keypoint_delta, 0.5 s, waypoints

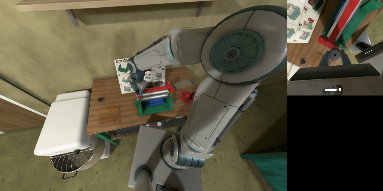R -33 509 368, -1 100 1, 75 1 -66, 36. Base. Head 11 56. Camera 734, 0 83 55, 100 0 0

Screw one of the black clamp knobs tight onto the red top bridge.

R500511499498501478503500527 B500500500
